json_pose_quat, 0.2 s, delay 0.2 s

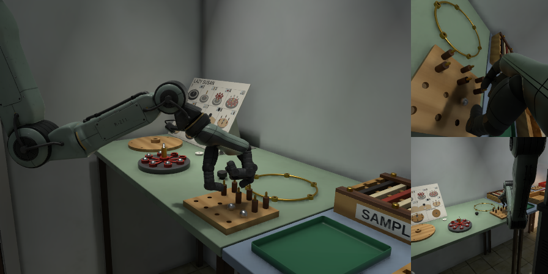R 508 -378 66, -8 -33 -94, 95 -31 3, 23, tips 22 26 129, 22 86 131, 8 52 89, -13 49 80. Base. Camera -20 -947 380, 60 77 -23, 79 -62 1
{"arm": {"position": [0.508, -0.378, 0.066], "rotation": [0.112, 0.800, 0.575, -0.130], "gripper": 0.023, "thumb": [0.022, 0.026, 0.129], "index": [0.022, 0.086, 0.131], "middle": [0.008, 0.052, 0.089], "ring": [-0.013, 0.049, 0.080]}, "base": [0.000, 0.000, 0.000]}

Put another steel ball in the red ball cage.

{"arm": {"position": [0.506, -0.385, 0.056], "rotation": [0.115, 0.800, 0.574, -0.131], "index": [0.023, 0.086, 0.131]}}
